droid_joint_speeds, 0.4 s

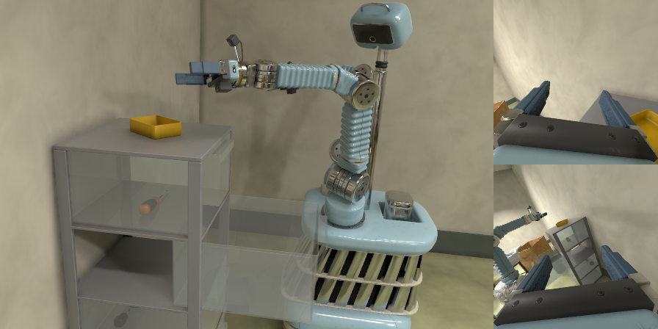R joints 5 -17 -29 109 60 89 87, 365 -308 944, 50 86 -7, 84 -50 -19, 94. L joints 57 -7 29 84 81 -8 64, 518 606 1068, 79 61 2, 58 -74 -35, 94. Torso joints 251. Camera 198 1678 1175, 14 -95 -29, -99 -16 4

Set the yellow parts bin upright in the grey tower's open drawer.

[0.00, 0.00, 0.00, 0.00, 0.00, 0.00, 0.00, 0.00, -0.45, 0.43, 0.47, -0.43, 0.19, -1.23, -0.18, 0.00, 0.000]
